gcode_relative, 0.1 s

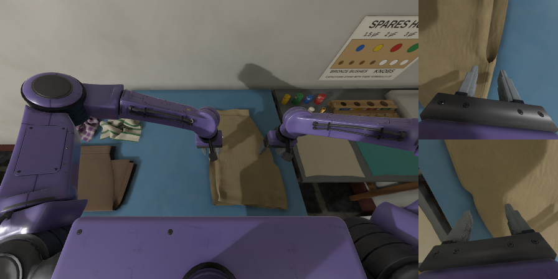R 398 -256 850, 0 8 -100, 0 100 8, 68. L 398 -10 851, 0 -10 -100, 0 100 -10, 42. Base. Head 0 60. Camera 118 0 1434, 50 0 -87, 0 -100 0

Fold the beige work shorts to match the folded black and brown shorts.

T1 G91 G1 X0.0 Y-0.2 Z-3.8
T2 G91 G1 X-0.2 Y-0.3 Z-3.9
